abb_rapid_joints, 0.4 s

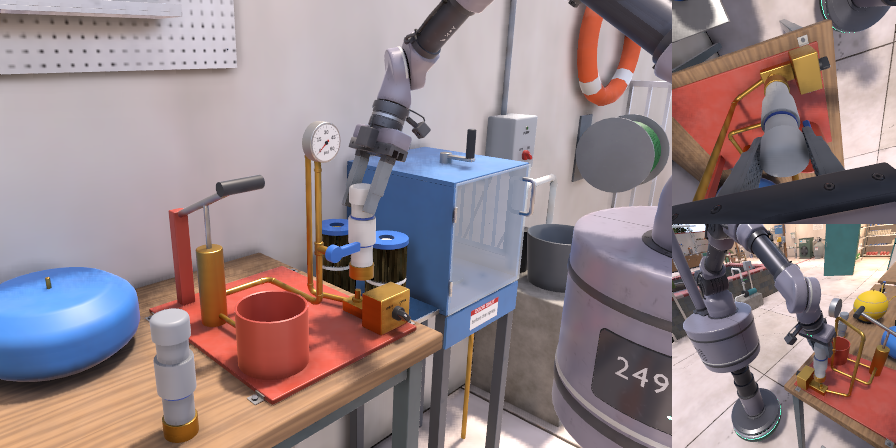R joints 96 48 82 12 64 -127, 76 -553 226, 40 -4 -91, 8 100 0, 49. Torso joints 324. Camera 774 140 499, -65 -70 -30, -73 68 0
MoveAbsJ [96.2,47.8,81.9,12.3,64.0,-127.4], vmax, fine, tool0;
g_MoveTo 49.1;
Set_torso [324.2];

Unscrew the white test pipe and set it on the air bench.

MoveAbsJ [97.9,33.0,94.4,11.1,65.6,-124.4], vmax, fine, tool0;
g_MoveTo 39.1;
